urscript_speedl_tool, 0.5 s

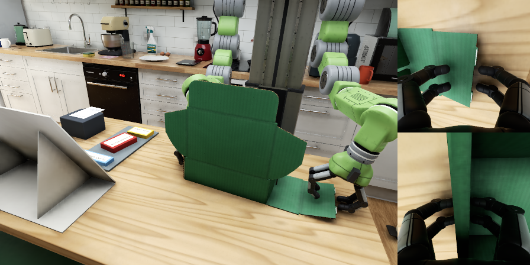R 3 447 669, 0 100 0, 91 0 -41, 24, tips 18 -21 130, 18 20 131, -18 20 131, -18 -20 131. L 354 439 512, -22 97 10, 88 24 -40, 46, tips 19 31 131, 18 -31 131, -18 -31 130, -18 31 130. Base. Camera 1309, 1 44 90, 100 -3 0

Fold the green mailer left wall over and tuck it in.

speedl(in_tool([-0.001, -0.003, 0.000, 0.00, 0.00, 0.00]), a=5) # right
rq_move(206) # right
set_thumb([0.000, 0.000, 0.000]) # right
set_index([0.000, 0.000, 0.000]) # right
set_middle([0.000, 0.000, 0.000]) # right
set_ring([0.000, 0.000, 0.000]) # right
speedl(in_tool([0.000, 0.000, -0.002, 0.00, 0.00, 0.00]), a=5) # left
rq_move(162) # left
set_thumb([0.000, 0.000, 0.000]) # left
set_index([0.000, 0.000, 0.000]) # left
set_middle([0.000, 0.000, 0.000]) # left
set_ring([0.000, 0.000, 0.000]) # left
set_base([0.000, 0.000, 0.000])
